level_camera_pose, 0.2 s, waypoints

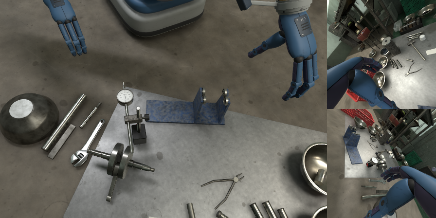R -250 587 590, 0 100 0, 50 0 -87, 116, tips 15 -27 139, 23 111 142, 6 111 142, -11 112 137. L 295 440 357, 0 100 0, -49 0 87, 116, tips 15 27 139, 23 -111 142, 6 -111 142, -11 -112 137. Camera 865, 7 87 49, 100 -8 0
R438647398500600500550500413116t500500500i500500500m500500500r500500500 L574610339500600500451500587116t500500500i500500500m500500500r500500500

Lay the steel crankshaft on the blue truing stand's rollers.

L574610339500600500451500587113i496500500m499529495r499518501
